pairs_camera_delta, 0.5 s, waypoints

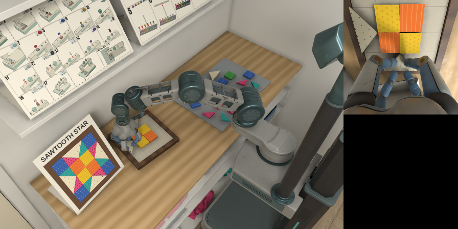R -202 131 1440, 0 65 76, -8 76 -65, 31, tips 0 -25 158, 24 0 158, 0 24 158, -24 0 157. Base. Camera 1229, -1 -65 -76

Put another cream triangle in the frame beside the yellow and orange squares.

position x=+0 y=+2 z=+4 grip=-15 thumb thumb_x=+0 thumb_y=+2 thumb_z=-1 index index_x=-4 index_y=+0 index_z=-2 middle middle_x=+0 middle_y=-4 middle_z=-2 ring ring_x=+2 ring_y=+0 ring_z=-2 | base forward=+0 left=+0 turn_left=+0.0
